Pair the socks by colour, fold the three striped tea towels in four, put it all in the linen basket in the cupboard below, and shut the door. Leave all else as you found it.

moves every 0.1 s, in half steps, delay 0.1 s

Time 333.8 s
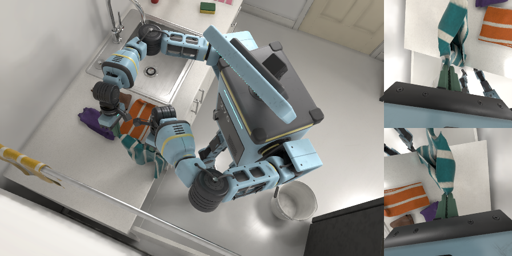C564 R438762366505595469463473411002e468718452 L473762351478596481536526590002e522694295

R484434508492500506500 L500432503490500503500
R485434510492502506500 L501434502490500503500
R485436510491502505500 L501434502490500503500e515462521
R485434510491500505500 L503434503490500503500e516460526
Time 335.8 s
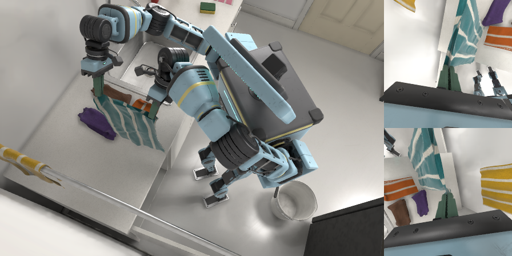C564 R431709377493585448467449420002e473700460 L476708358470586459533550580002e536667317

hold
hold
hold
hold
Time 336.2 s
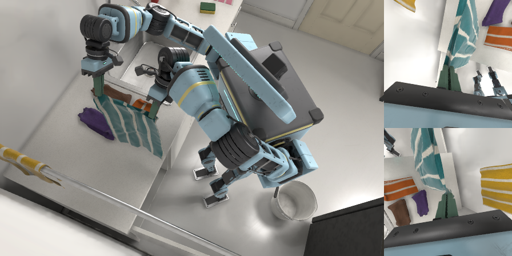C564 R431709377493585448467449420002e473700460 L476708358469586459533550580002e536667317

hold
hold
hold
hold
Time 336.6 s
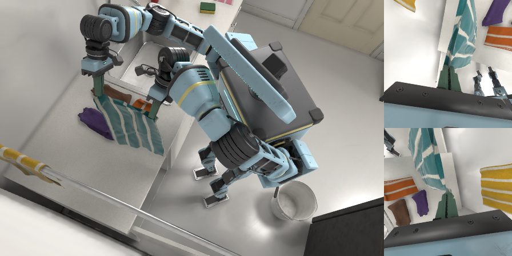C564 R431709377493585448467449420002e473700460 L476708358469586459533550580002e536667317

hold
hold
hold
hold
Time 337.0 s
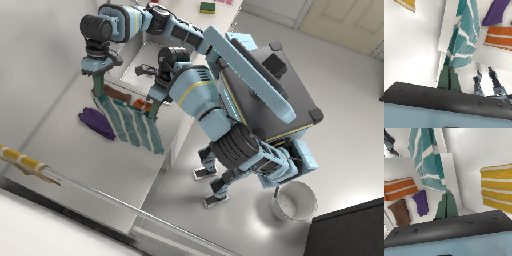C564 R431709377493585448467449420002e473700460 L476708358469586459533550580002e536667317

hold
hold
hold
hold
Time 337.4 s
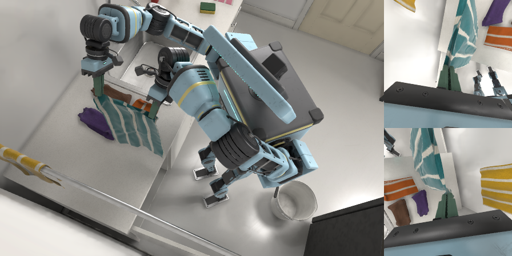C564 R431709377493585448467449420002e473700460 L476708358469586459533550580002e536667317

hold
hold
hold
hold
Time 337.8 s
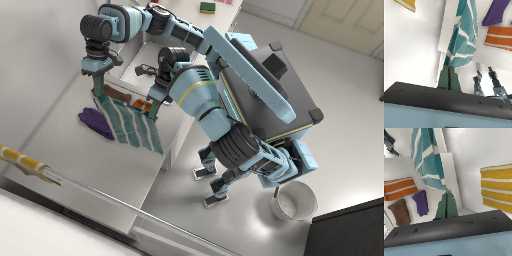C564 R431709377493585448467449420002e473700460 L476708358469586459533550580002e536667317

hold
hold
hold
hold
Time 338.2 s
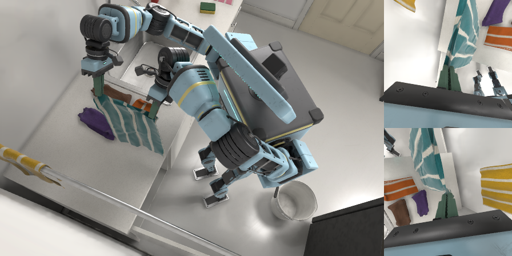C564 R431709377493585448467449420002e473700460 L476708358469586459533550580002e536667317

hold
hold
hold
hold
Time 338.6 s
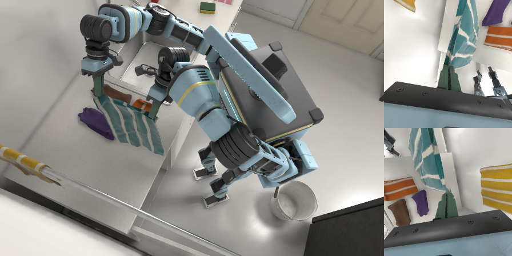C564 R431709377493585448467449420002e473700460 L476708358469586459533550580002e536667317

hold
hold
hold
R499510508 L504514507
R501518517 L506528516
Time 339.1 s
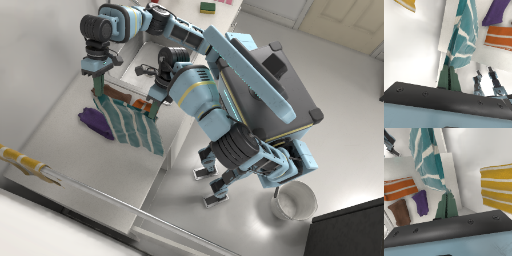C564 R431709377493585448467449420002e473700460 L477709359470586459533550580002e536667317

R502528522e504512530 L505544519
R501534520 L503552516
R498540507 L501554504
R492546494 L498556491
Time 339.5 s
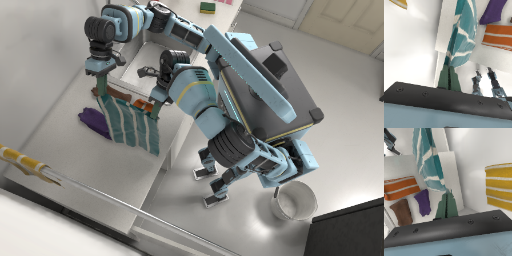C564 R432716381493585448467449420002e474704466 L477719362470586459533550580002e533670318

R488550482 L493554479500500500500
R487548475 L490552472
R485546469 L489550468e492512478
R483544467498502501500 L489546465497500500500
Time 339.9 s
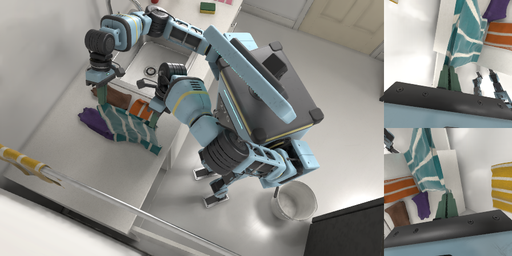C564 R430726375494585448467449420002e472708463 L475730357469586459533550580002e531673314

R482544466 L488544461
R481542464497500503500e492512475 L487542459
R480542460e493510472 L486542457499498498500
R480538460 L484540456
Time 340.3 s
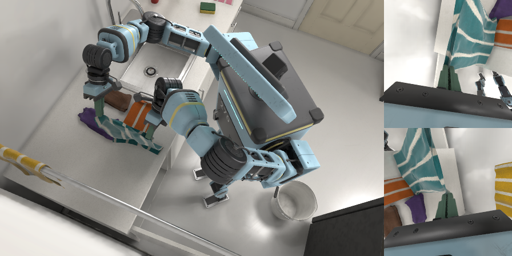C564 R426734367493584447468448421002e470711458 L471738349469585457532552579002e529676308

R478542458498502501500 L484544456497500500500
R480538457 L484542456
R480540460 L486540455
R480540460498502501500 L487540456
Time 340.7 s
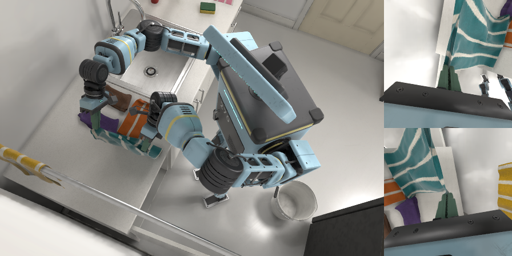C564 R423743358493584446468447422002e468715450 L468746340468584457532553578002e528680302

R478540458 L486542455497498500500
R477540457 L483542454
R477540454 L482540450
R476540449500502503500 L482542447e500518472
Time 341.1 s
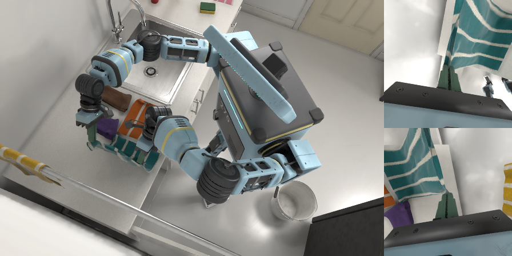C564 R418751349493584446468446422002e467719439 L463754330468584455532554578002e527685297

R476538449 L482542447
R477540454498500501500 L485542450
R480540460 L486542455
R482542466 L488542463498500501500
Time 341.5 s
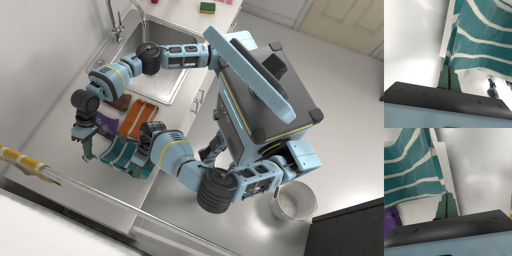C564 R414759338493583445468446422002e468723426 L459762320468584455532554578002e526689292

R485544476500502503500 L493546472
R490546488 L497548484
R497550505501502502500e499518506 L504552502500500497500e487522503
R504548520504502499500e495516525 L510552518505500496500e485520510
